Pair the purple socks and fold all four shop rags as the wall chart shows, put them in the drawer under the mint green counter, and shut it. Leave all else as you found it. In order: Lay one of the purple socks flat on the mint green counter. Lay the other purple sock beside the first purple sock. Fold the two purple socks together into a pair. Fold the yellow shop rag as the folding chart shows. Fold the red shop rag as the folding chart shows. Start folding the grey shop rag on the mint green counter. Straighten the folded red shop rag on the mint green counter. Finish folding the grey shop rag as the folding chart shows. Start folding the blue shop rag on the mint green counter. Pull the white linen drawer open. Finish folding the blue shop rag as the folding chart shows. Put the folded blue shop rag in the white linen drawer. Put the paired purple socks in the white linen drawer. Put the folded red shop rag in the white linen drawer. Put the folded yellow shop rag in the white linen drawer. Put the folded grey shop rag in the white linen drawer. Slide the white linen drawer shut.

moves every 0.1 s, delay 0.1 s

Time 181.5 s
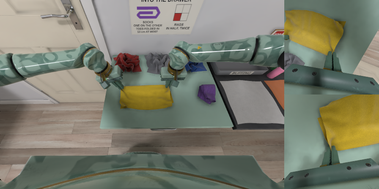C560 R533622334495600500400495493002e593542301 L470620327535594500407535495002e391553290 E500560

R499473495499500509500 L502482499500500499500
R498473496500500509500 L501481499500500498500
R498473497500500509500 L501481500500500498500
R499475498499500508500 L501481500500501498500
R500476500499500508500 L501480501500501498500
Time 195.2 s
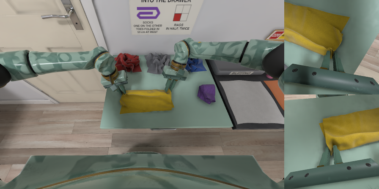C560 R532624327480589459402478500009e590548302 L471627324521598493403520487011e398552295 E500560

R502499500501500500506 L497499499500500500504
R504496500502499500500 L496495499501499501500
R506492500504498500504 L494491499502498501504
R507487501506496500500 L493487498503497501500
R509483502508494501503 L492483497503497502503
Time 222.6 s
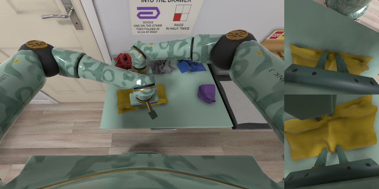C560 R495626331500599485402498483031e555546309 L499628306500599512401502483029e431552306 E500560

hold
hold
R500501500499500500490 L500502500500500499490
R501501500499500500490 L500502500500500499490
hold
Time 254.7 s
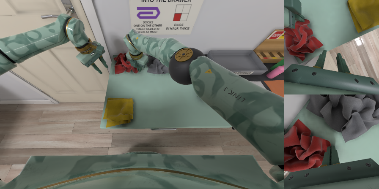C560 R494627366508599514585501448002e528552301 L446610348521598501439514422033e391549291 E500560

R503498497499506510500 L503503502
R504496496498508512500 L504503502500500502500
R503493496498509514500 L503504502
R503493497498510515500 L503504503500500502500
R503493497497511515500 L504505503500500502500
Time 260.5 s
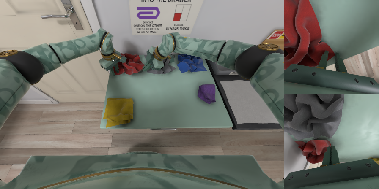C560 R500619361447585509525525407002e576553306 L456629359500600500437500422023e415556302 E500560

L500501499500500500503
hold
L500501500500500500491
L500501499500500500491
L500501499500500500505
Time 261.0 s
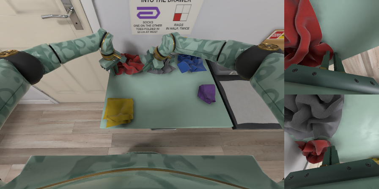C560 R500619361447585509525525407002e576553306 L456629359500600500437500422006e414556302 E500560

hold
L499501499500500500494
L500501499500500500494
L500501499500500500506
hold
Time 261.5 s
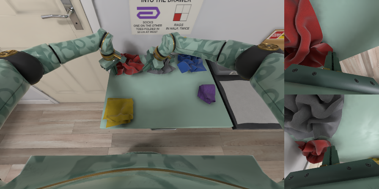C560 R500619361447585509525525407002e576553306 L456629359500600500437501422002e414556302 E500560

L500501499499500500497
hold
hold
L500501499500500500506
hold
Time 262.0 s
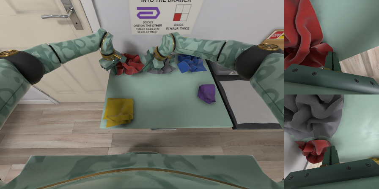C560 R500619361447585509525525407002e576553306 L456629359500600500437500422002e415556302 E500560

hold
L500501500500500500495
hold
L500501499
hold
hold
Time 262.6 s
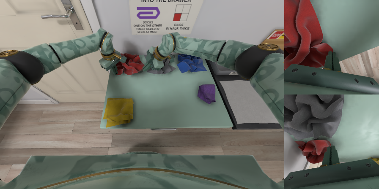C560 R500619361447585509525525407002e576553306 L456629359500600500437500422001e415556302 E500560

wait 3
R501498499499501500500 L499498499500498499500
R502497498498503499500 L499495498500496497500
R503496498497504498500 L498491498500494494500
R503495497496505498500 L498487498499492493500
R504493496495505497500 L497484497499490492500
R504491494495505496500 L496482496499488492500
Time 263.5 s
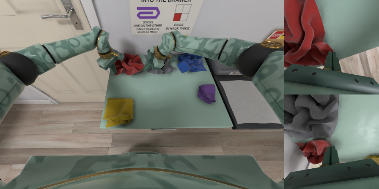C560 R501618361449586508521521405002e577551306 L455626358507600500444504417001e410556300 E500560

R504488493496505496500 L494480495499486492500
R505486492496506496500 L493478494499485491500
R505486491495506496500 L493478494499485491500
R504487492496505496500 L494481495498487492500
R503490494497504497500 L496485496498490494500
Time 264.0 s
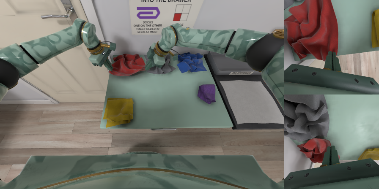C560 R504612357456590505512512401002e578545306 L452616356522598503467510406001e399555295 E500560

R502493496498503498500 L497490497499493496500
R501496497 L498494498
hold
hold
hold
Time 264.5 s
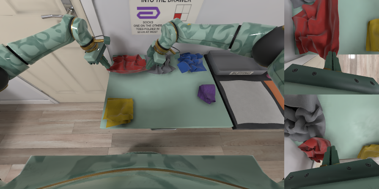C560 R504609355459591505509509401002e579542307 L451611355528596504479510403001e395554293 E500560

hold
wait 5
R501493498498501499500 L500494497498496499500
R501486495497503498500 L500486495496492498500
R501476492496504497500 L499476492495489496500
R502470489495504496500 L499470489494488496500
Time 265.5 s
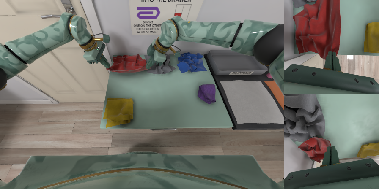C560 R505606354461592503507507400002e579540307 L451609354529596503484508402001e394553292 E500560

R502465488495504496500 L499466487494488496500
R502464487496503497500 L500465487495491497500
R502465487 L501466486
R502466487 L501465486499499499500
R503466486 L502466485
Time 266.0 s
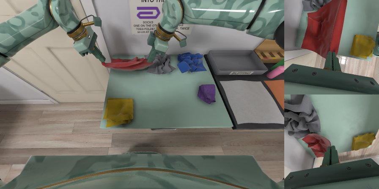C560 R506590348466594500502500400002e582528306 L451592348534594501501500400001e389547290 E500560

R502465485 L502465484
R503465485 L503465484
R504465486 L504465485
R506464487 L505465486e500487501
R507463487 L506464486
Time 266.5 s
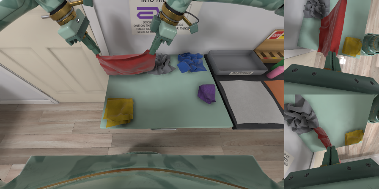C560 R507572341466594500502500400002e587518303 L452574341535594501502500400001e386539288 E500560

R508463487 L508464486
R510465487499501500500 L509465487499500501500
R512471488 L511471487
R514479489 L513479488
R515488489 L515488488
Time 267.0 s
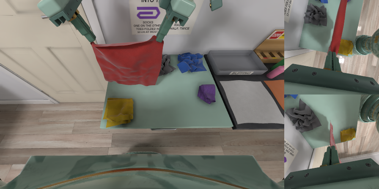C560 R512554335466594500501500400002e592509297 L457557334534594501502500400001e387531290 E500560

R517494489 L516495489
R520497489 L520498489
R523497489 L523498489
R525498489 L525498489
R526498489 L526498489
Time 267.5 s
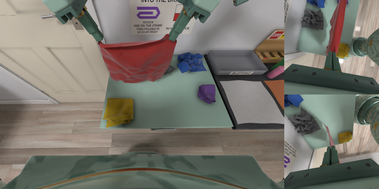C560 R522551329466594500501500400002e601508292 L466553329534594501502500400001e392530293 E500560

R527499489 L527499489
R527499489 L527499489
R526499489 L526499488
R525499488e519500480 L524499487
R525499486 L523500486
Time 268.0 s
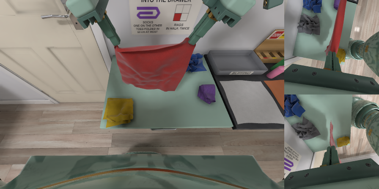C560 R536550324465594500501500400002e612510283 L480553323534594501502500400001e400530298 E500560

R525499484 L524501484e519505509
R526501482 L526501482
R526501481 L526501481
R524501481 L524501481
R521501482 L520502482
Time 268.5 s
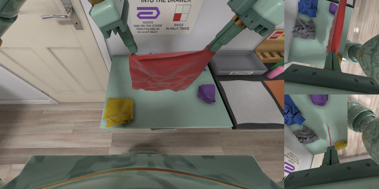C560 R549551316465594500501500400002e622513271 L493553315534594501502500400001e410531303 E500560

R516501487 L515502487
R511501491 L510501491
L505500495
R501500498
hold
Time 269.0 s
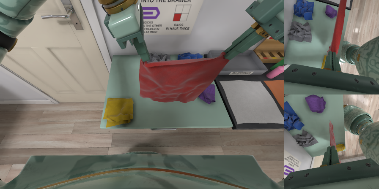C560 R556552310466594500501500400002e627516264 L501554310534594501502500400001e416532305 E500560

hold
hold
hold
hold
hold
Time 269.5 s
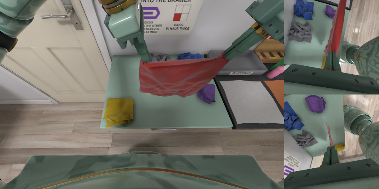C560 R556552310466594499502500400002e628516264 L501554310535594501502500400001e416532305 E500560

hold
hold
hold
hold
hold
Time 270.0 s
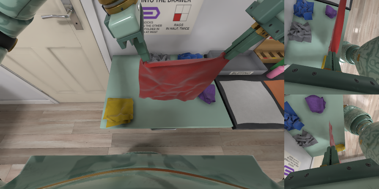C560 R556552310466594499502500400002e628516264 L501554310535594501502500400001e416532305 E500560

hold
hold
hold
hold
hold
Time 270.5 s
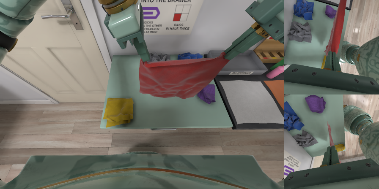C560 R556552310466594499502500400002e628516264 L501554310535594501502500400001e416532305 E500560

hold
hold
hold
hold
hold
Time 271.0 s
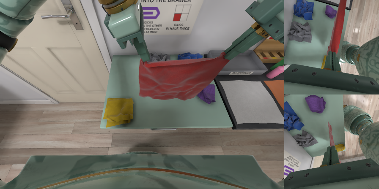C560 R556552310466594499502500400002e628516264 L501554310535594501502500400001e416532305 E500560

hold
hold
hold
hold
R500499492497500500500 L500500492497501500500
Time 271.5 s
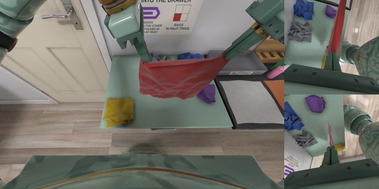C560 R556552310466594499502500400002e628516264 L501554310535594501502500400001e416532305 E500560

R500500483493499500500 L500500483493501500500
R500501473488498500500 L500501473489502500500
R500501465485497500500 L500502465485503501500
R500502461484497500500 L500502462484503500500
R500502461484497500500 L500502461484503500500e508523502
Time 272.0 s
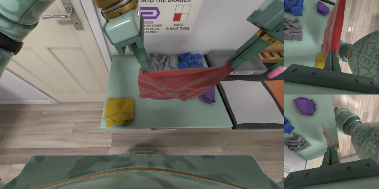C560 R556552300466593485504486401002e628517263 L501555300534593486499485401001e417535306 E500560

R500503461484498500500 L499504462485503500500
R500505463485498500500e504505493 L499506464486503500500
R500508463486498500500e504505492 L500508464487502500500
R500510465487497500500 L500510466488502500500
R501512471490498500500 L500512472490502500500
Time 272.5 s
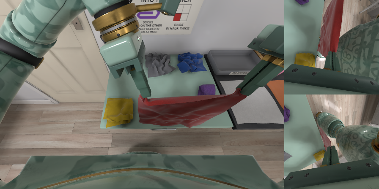C560 R557555280467586460508460409002e631520259 L501557280534586461495461408001e421547306 E500560

R501514478493499500500 L500515479492501500500
R500521487 L500522487
R500529493 L500529493
R500537496499500500500 L500537497
R500541497 L500540498
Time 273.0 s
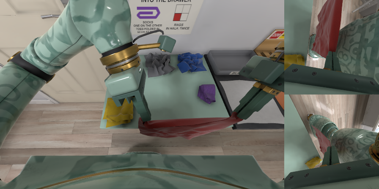C560 R557565271468581451510451413002e633525256 L502567270534581452493451413001e421558303 E500560

R500536497 L500535498e491521489
R501527498501500500500 L500527500e494516490
R501516505503500500500 L499516506503500500500e495506495
R500507513506501500500 L499508513505499500500e495496501
R499503523509501499500 L500503523509498500500e496488505
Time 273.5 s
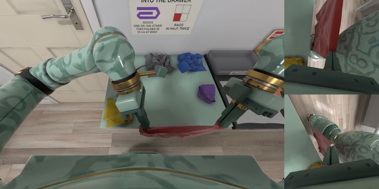C560 R557581271468581451510451413002e633530256 L501584271533581452493452413001e417567298 E500560

R500501530511502499500 L500501530511498500500
R500501534512502500500 L500501533512498501500
R500502533513502500500e497494506 L500501533512498501500
R500502531512502500500 L500501531512498500500
R500501529511502500500 L499501529511498500500
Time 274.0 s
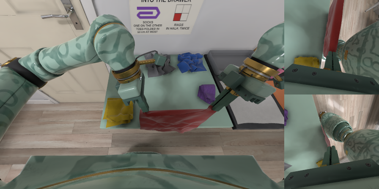C560 R557582286467589468507468405002e632528260 L501585285534589469496469405001e415560301 E500560

R499501528511502500500 L500501528511498500500
R500501528511502500500 L500500528510498500500
R500501528510502500500 L500501528509498500500
R500501530509502500500 L499501530509498500500
R499503535509501500500 L500502534509498500500
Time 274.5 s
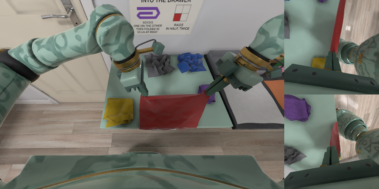C560 R556583301466593486504486401002e630527263 L501586301534593487499486401001e413554302 E500560

R500504538508501500500e492495515 L500503538508498500500e501497502
R500503535507501500500 L500503535507499500500e502499501
R500502528505501499500 L500502528505499500500
R500501515503501499500 L500500515503499500500
R500501505502501500500 L500500505
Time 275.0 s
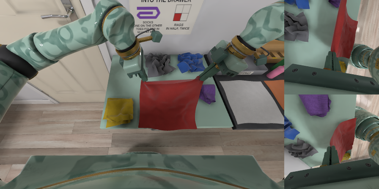C560 R556585318466594497502498400002e626525270 L501587318534594499501499400001e413552302 E500560

hold
R500499499
hold
hold
hold
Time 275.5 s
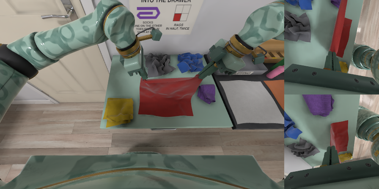C560 R556585320466594499501500400002e626526271 L501588320534594500502500400001e414552302 E500560

hold
hold
hold
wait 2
R500500501 L500500501
R500504507 L500504508
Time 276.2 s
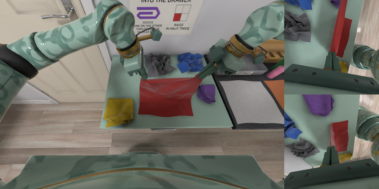C560 R556585320466594499501500400002e626526271 L501588319534594500502500400001e414552302 E500560

R500510515500501500500 L500509517501501500500
R500516524500502500500 L500515528501502499500
R500519529500502500500 L501518534501502499500
R500517527500502500500 L501517530501502500500
R501513521 L501513523
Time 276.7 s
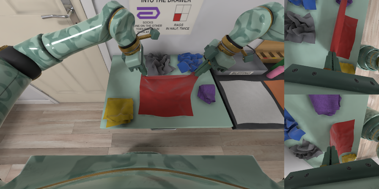C560 R556591329466594499500498400002e622527277 L501593330534594500500500400001e416553303 E500560

R501507511 L500506512
hold
L500499500
hold
hold
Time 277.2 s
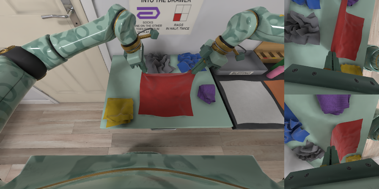C560 R556595335466594499499499400002e619529281 L501597336534594500498501400001e418554303 E500560

hold
R500501494502501500500 L500502494502500500500
R500503489504502500500 L500504489504500500500
R500506482505502500500 L500506483506499500500
R500507479506501500500 L500508480507499500500
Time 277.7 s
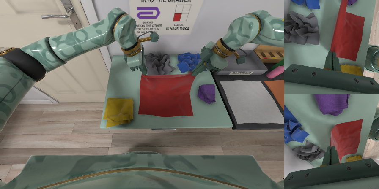C560 R556596332466594503497502400002e621530278 L501598333534594504498505400001e417555303 E500560

R499508479506501500500 L499509480507499500500
R499508480506501500500 L499509481506499500500
R499508481505501500500 L499509481505499500500
R499509481505500501500 L499509481504500500500
R499509481504501501500 L499510481504499500500
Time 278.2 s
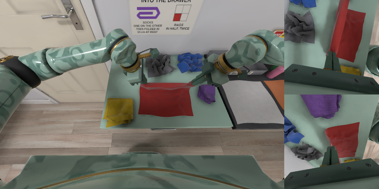C560 R556600322466593513495512401002e627532270 L501603323534593515500516401001e412559300 E500560

R499509481504501500500 L499510482504499500500
R499511481504500500500 L499512482504499500500
R499513482503500500500 L499513483503500501500e498512495
R499514483503501500500 L499514484503500501500
R499515484503501500500 L499515484503499500500
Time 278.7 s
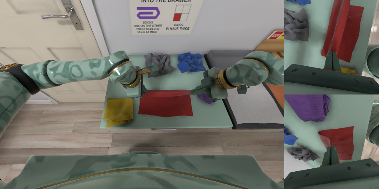C560 R556606313466592520494519402002e631536262 L500609315534592521501522403001e410563297 E500560

R499515485 L499516486
R500515488502500500500 L499516488501500500500
R500518490501500500500 L500518490
R500519491 L500519491
R500517492e499504502 L499517493
